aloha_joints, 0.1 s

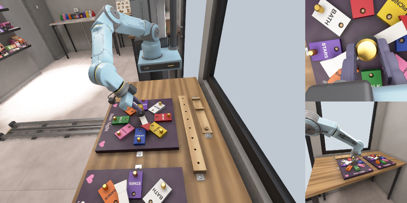R joints 31 64 36 66 -19 74 -124, 693 -57 81, -1 57 -82, 100 1 0, 29. Torso joints 511. Base. Camera 1169 35 471, -78 -6 -62, 1 99 -10
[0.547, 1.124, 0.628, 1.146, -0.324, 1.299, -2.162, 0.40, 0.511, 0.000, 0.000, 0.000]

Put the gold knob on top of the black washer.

[0.548, 1.131, 0.627, 1.144, -0.325, 1.295, -2.164, 0.25, 0.511, 0.000, 0.000, 0.000]
